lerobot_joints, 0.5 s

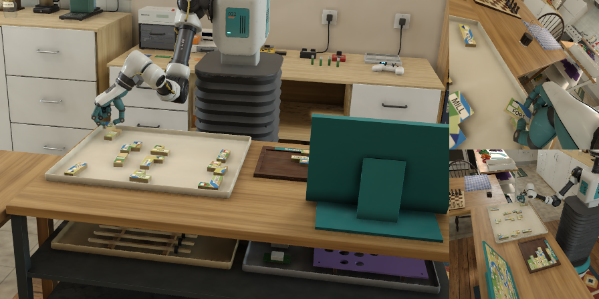R joints 30 5 94 -27 -98 52, 533 -357 55, 0 2 -100, 47 -88 -2, 13, tips 18 27 107, 18 65 108, 7 45 63, -10 43 56, -22 42 51. Torso joints 282. Base. Camera 2382 314 708, -93 -14 -35, -17 99 3
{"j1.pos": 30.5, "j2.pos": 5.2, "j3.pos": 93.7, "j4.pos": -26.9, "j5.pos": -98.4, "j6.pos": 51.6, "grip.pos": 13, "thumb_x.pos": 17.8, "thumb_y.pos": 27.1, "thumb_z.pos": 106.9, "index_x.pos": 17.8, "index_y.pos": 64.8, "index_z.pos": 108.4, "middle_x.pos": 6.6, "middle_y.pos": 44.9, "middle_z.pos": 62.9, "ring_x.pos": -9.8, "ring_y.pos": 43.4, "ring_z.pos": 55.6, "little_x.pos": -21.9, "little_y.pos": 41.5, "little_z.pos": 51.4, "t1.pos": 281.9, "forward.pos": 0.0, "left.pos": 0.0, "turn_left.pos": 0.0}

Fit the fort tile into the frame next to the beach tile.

{"j1.pos": 27.4, "j2.pos": 6.8, "j3.pos": 99.0, "j4.pos": -22.7, "j5.pos": -97.7, "j6.pos": 46.1, "grip.pos": 0, "thumb_x.pos": 18.2, "thumb_y.pos": 36.1, "thumb_z.pos": 102.3, "index_x.pos": 19.6, "index_y.pos": 53.5, "index_z.pos": 103.3, "middle_x.pos": 6.6, "middle_y.pos": 44.9, "middle_z.pos": 62.9, "ring_x.pos": -9.9, "ring_y.pos": 43.7, "ring_z.pos": 55.4, "little_x.pos": -21.2, "little_y.pos": 40.7, "little_z.pos": 52.2, "t1.pos": 281.9, "forward.pos": 0.0, "left.pos": 0.0, "turn_left.pos": 0.0}
